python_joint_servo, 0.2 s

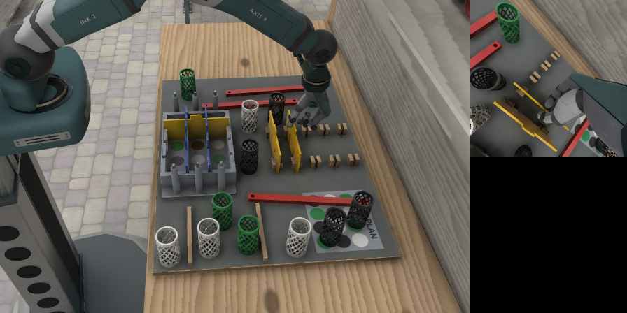R joints 11 55 69 53 -1, 646 -100 102, -55 9 -83, 82 -14 -55, 0, tips 15 32 125, 20 49 106, 6 44 72. Torso joints 719. Base. Camera 265 -867 843, 19 67 -71, 97 -26 2
arm.servo_j([0.193, 0.959, 1.206, 0.917, -0.025])
arm.gripper.move(0.000)
arm.move_thumb(0.015, 0.032, 0.125)
arm.move_index(0.020, 0.049, 0.106)
arm.move_middle(0.006, 0.044, 0.072)
torso.move(0.719)
base.move(0.000, 0.000, 0.000)

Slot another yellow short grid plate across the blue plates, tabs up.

arm.servo_j([0.193, 0.980, 1.212, 0.888, -0.026])
arm.move_thumb(0.015, 0.033, 0.124)
